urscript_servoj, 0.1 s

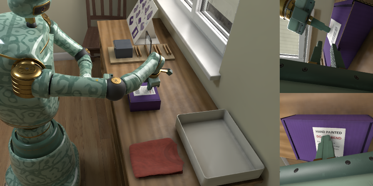R joints 93 12 -86 59 118 -90 65, 624 -28 80, 1 28 -96, 12 -95 -27, 0. L joints 52 15 -89 112 -6 -111 30, 503 -9 95, 99 -6 -13, -13 1 -99, 22. Torso joints 234. Base. Camera 306 -1047 931, 20 74 -64, 97 -22 4
servoj([1.6187, 0.2025, -1.4928, 1.0247, 2.0572, -1.5641, 1.1324]) # right
rq_move(255) # right
servoj([0.9097, 0.2571, -1.5451, 1.9519, -0.1122, -1.9317, 0.5156]) # left
rq_move(205) # left
set_torso([0.234])
set_base([0.000, 0.000, 0.0000])

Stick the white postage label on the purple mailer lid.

servoj([1.6311, 0.2503, -1.5057, 1.1429, 2.0528, -1.5587, 1.2044]) # right
servoj([0.9257, 0.4121, -1.5247, 2.1039, -0.0854, -1.9284, 0.5049]) # left
rq_move(173) # left
